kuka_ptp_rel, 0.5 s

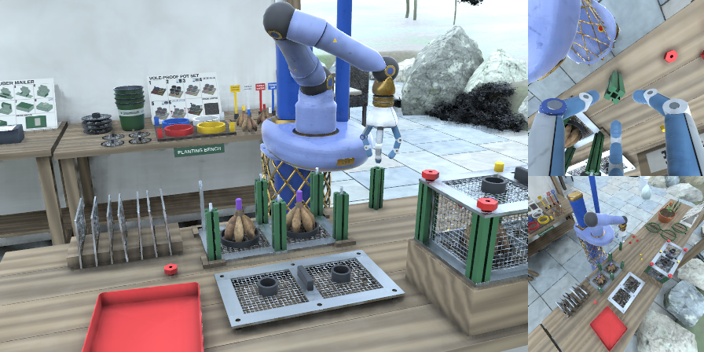R joints -130 -53 -92 140 -65 62 57, 327 100 172, 0 -1 -100, 90 44 -1, 56, tips 0 -36 147, 31 18 147, -31 18 147. Torso joints 583. Base. Camera 1543 -587 584, -91 24 -33, 27 96 -3

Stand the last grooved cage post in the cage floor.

PTP_REL {A1 -4.40, A2 -1.71, A3 -9.05, A4 1.52, A5 -8.06, A6 -4.69, A7 4.40}
GRIP(55.9)
